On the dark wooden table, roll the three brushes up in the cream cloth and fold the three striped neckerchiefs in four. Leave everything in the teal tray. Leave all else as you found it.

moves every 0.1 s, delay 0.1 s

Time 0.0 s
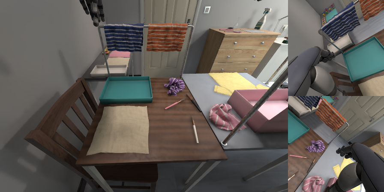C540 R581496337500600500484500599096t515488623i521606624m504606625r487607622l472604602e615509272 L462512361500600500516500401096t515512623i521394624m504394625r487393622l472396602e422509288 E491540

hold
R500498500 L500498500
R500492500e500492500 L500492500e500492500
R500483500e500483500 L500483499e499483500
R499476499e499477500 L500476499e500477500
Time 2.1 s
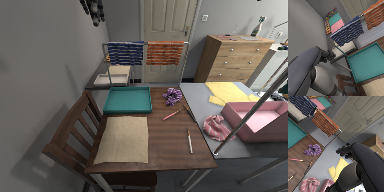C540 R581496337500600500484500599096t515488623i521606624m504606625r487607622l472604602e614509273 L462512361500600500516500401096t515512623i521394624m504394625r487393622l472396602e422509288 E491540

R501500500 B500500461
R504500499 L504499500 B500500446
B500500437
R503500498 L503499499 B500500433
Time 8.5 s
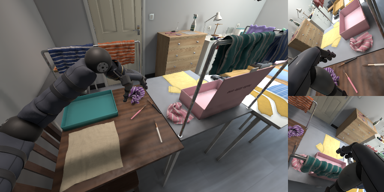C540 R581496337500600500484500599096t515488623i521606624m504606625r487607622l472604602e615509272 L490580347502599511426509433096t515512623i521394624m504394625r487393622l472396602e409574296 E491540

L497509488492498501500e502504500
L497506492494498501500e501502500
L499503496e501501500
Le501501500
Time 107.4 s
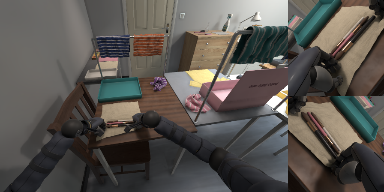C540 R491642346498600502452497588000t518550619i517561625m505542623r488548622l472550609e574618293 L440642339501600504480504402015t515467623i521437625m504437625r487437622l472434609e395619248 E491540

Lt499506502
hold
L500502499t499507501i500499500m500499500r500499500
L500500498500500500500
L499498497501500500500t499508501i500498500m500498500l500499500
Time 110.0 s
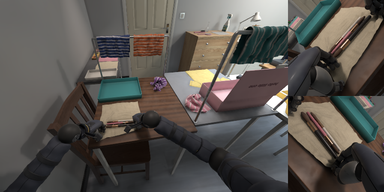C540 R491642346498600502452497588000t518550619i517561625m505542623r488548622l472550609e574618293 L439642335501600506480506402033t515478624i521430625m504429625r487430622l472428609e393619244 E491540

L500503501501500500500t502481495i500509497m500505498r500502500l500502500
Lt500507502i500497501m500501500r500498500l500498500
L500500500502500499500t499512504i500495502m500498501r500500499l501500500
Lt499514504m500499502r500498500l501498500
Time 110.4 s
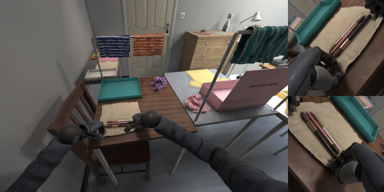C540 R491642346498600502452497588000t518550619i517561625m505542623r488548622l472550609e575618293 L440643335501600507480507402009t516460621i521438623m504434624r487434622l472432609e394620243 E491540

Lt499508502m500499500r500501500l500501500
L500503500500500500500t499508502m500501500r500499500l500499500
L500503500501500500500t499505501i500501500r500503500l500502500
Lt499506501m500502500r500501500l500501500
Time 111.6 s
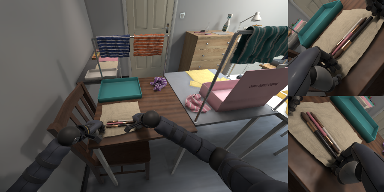C540 R491642346498600502452497588000t518550619i517561625m505542623r488548622l472550609e574618293 L439642336502599511480511403014t515465623i521436625m504436625r487435622l472434609e393620241 E491540

Lt499510502l500499500
Lt500505502i500501500r500503500l500502500
Lt500506501m500501500r500502500l500501500
Lt500503501i500503500m500503500r500502500l500502500
L499504500500500500500t501496499i500504499m500502500r500505500l500505500
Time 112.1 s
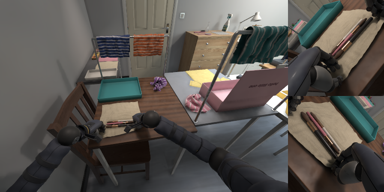C540 R491642346498600502452497588000t518550619i517561625m505542623r488548622l472550609e574618293 L440642336502599511480511403016t515467624i521436625m504435625r487436622l472434609e393620242 E491540

Lt501487497i500508498m500503499
Lt503476490i499513495m500506497
L500502501501500500500t503476489i499513495m500507497r500502500l500502500
Lt503478488i499513494m500507497r500502500l500502500
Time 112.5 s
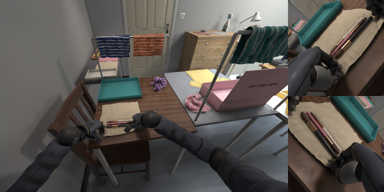C540 R491642346498600502452497588000t518550619i517561625m505542623r488548622l472550609e574618293 L439643336502599511480511403000t516456621i521444624m504439624r487441622l472439609e393620241 E491540

Lt503482490i500514494m500505498
Lt504482490i500516494m500505499r500502500l500502500
L500500501t504481490i499517493m501505499r500502500
Lt504481489i498518492m501506498r500502500l500502500
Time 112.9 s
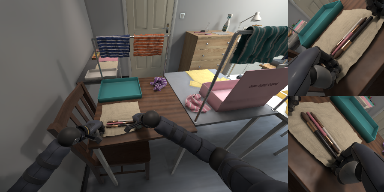C540 R491642346498600502452497588000t518550619i517561625m505542623r488548622l472550609e575618293 L439643336502599512480512403000t515447617i522444624m504445622r487443622l472441610e393620241 E491540

Lt505480489i498519492m501506498r500503500l501503500
Lt500511507i500501501m500500503r500506500l501506500
Li498501501l500506500
L500500500t499508506i497503501m499502502r500506500l500506500
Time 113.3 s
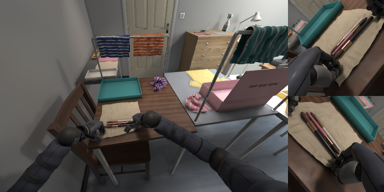C540 R491642346498600502452497588000t518550619i517561625m505542623r488548622l472550609e575618293 L439643336502599512480512403000t516447619i524444625m505445624r487447622l472445610e394620241 E491540

Lt500503503i499506500m500504500
Lt500499501i499507499m500505500
Li500509498m500506499
Lt501494498i499509497
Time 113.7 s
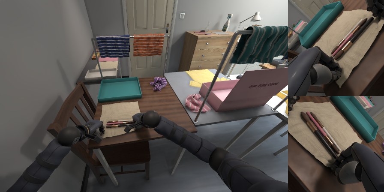C540 R491642346498600502452497588000t518550619i517561625m505542623r488548622l472550609e574618293 L439642337502599512480512403000t515454624i521444627m504447626r487452622l472450610e393620241 E491540

Lt503477490i498518493m501508496
Lt505463480i497525489m501512494
Lt507458476i497527487m501513493
Li497528486
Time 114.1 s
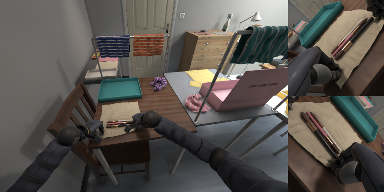C540 R491642346498600502452497588000t518550619i517561625m505542623r488548622l472550609e574618293 L439642337502599512480512403000t514452624i521446627m503450626r487453622l472451610e393620241 E491540

Lt508462477
Lm500513493
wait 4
R500498500 L500499499499500500500i495524488
R501496500 L501496499498500500500t505469483i496522490m499511494
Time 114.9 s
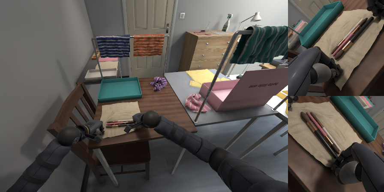C540 R491642346498600502452497588000t518550619i517561625m505542623r488548622l472550609e574618293 L439642337502599512480512403000t515450623i523448626m506451626r487453622l472451610e393620241 E491540

R501495500 L501493499498500500500t502492495i498508496m498499498r500492500l500494500
R501495500 L501492499498500500500t500504500i498503499m498500499r500496500l500496500
R500494501 L501493498498500500500t500514501i499494499m498490500r500490500l500489500
R500494502 L502494497t500510501i499500499m499496500r500497500l500496500
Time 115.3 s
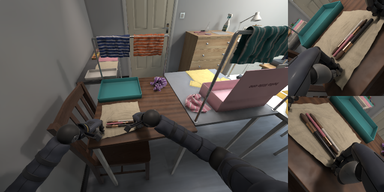C540 R491640346498600502452497588000t518550619i517561625m505542623r488548622l472550609e575618293 L440640336502600509480510402000t515451623i523446627m505449625r487448622l472447610e393619243 E491540

R500495502 L502494497499500501500t500516501i500491500m500491500r501492499l500492500
R500494502 L502494497t500505500i499498500m500498500r500498500l500498500
R500494502 L503495497499500500500t500510500i499490499m500490500r500491500l500491500
R500494502 L503495497t500503500i499498499m500496500r500496500l500497500
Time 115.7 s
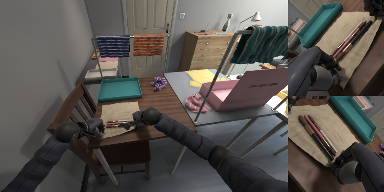C540 R491638347498600502452497588000t518550619i517561625m505542623r488548622l472550609e574617294 L440637335501600508480508402009t515466624i522440626m504442625r488441621l472439610e393619244 E491540

R500494502 L502495497499500500500t500510500i500490500m500490500r500490500l500490499
R500494502 L502495497t500503500i500497500m500497500r500497500l500497499
R500494502 L503495497499500500500t500509500i500492500m500492500r500491500l500491500
R500495502 L503495497499500500500
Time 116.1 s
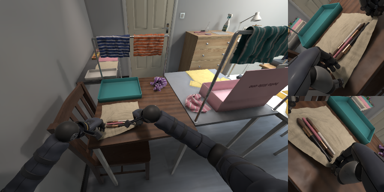C540 R491635348498600502452497588000t518550619i517561625m505542623r488548622l472550609e574616296 L441635333501600507480507402025t515473624i521433626m504433625r487433622l472431609e393618245 E491540

R500497501 L501497497i500495500r500495500
hold
L500500500
hold
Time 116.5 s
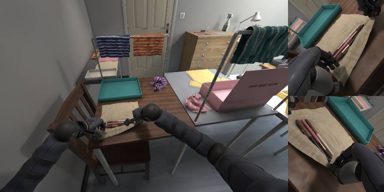C540 R491634348498600502452497588000t518550619i517561625m505542623r488548622l472550609e573615296 L442634332501600506480506402036t515479624i521428625m504428625r487427622l472425610e393618246 E491540

hold
Lt500503501i499495501m500504498r500501500
Lt500513502i498484502m500517487r501511495l502506499
Lt500525501i496474500m501526469r502529475l504522490
Lt500528498i495475498m502523460r502532455l507536469
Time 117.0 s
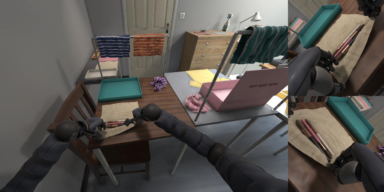C540 R491634348498600502452497588000t518550619i517561625m505542623r488548622l472550609e573615296 L442634332501600506480506402044t514487626i520417627m504440617r488434619l473429609e393618246 E491540

Lt501520496i496483496m502512467r502518457l505527458
Lt501510497r501505473l502512463
Lm500501493l500501482
Lm500499495l501500496
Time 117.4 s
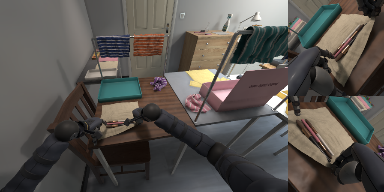C540 R491634348498600502452497588000t518550619i517561625m505542623r488548622l472550609e573615296 L442634332501600506480506402070t515511623i515395624m506457578r490460571l479461564e393618246 E491540

Li500499500r500499496l500500497
Lt500497501i500502501r500500498l500500498
L500501500r500500498l500500498
L500502501t500495502i500506502r500500499l500500499
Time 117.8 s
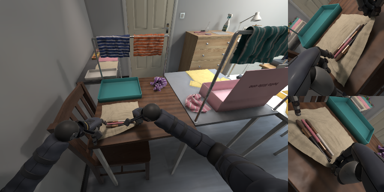C540 R491634348498600502452497588000t518550619i517561625m505542623r488548622l472550609e573615296 L442634332501600506480506402071t515512623i515395624m506456574r490460567l479461561e393618246 E491540

L500502502499500500500t500496501
L500502502t500494501i500506501
L500502502t500489502i500511502m500500499r500499498l500499499
L500502502t500498500i500502500m500501500r500500499
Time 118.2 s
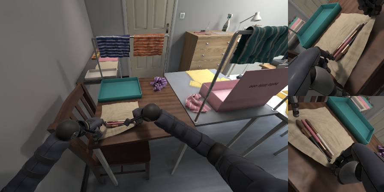C540 R491634348498600502452497588000t518550619i517561625m505542623r488548622l472550609e573615296 L442635333501600505480505402060t515504625i515403626m506456574r490460567l478461560e394618246 E491540

L500502502t500498499i500502499m500500501
L500502502m500500501r500500501l501500500
L500502502t500498499i500502499
L500502502t500495500i500505500
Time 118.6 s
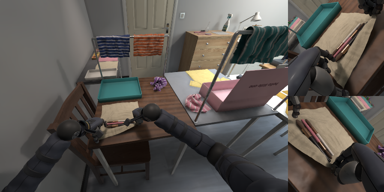C540 R491634348498600502452497588000t518550619i517561625m505542623r488548622l472550609e573615296 L442636334501600505480505402054t515501624i515407625m506456575r490460566l479461559e394619247 E491540

L500502502t500494500i500506500
L500502502t500494500i500506500
L501502502499500501500t500495500i500506500
L501502502t500495500i500506500
